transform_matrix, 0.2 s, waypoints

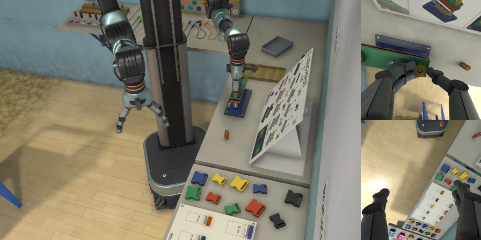R 620 -171 322, 0 0 -100, 0 100 0, 126, tips 0 -75 146, 12 74 147, -12 74 147. L 301 238 123, 0 0 -100, 94 -35 0, 22, tips 0 20 145, 12 -18 147, -12 -19 147. Base. Camera 1468 -152 1102, -73 9 -68, 19 98 -8
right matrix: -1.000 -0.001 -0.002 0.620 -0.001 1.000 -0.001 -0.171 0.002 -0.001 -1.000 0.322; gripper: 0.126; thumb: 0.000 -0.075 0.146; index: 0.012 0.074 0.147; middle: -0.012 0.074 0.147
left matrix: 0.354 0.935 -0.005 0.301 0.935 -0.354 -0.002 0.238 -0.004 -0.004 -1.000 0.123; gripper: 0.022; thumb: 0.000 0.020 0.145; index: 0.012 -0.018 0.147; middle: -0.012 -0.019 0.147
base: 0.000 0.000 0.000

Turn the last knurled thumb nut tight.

right matrix: -1.000 -0.001 -0.002 0.620 -0.001 1.000 -0.002 -0.170 0.002 -0.002 -1.000 0.322
left matrix: 0.728 0.686 0.002 0.301 0.686 -0.728 0.001 0.238 0.002 0.001 -1.000 0.123; gripper: 0.006; thumb: 0.000 0.019 0.145; index: 0.012 -0.017 0.147; middle: -0.012 -0.018 0.147
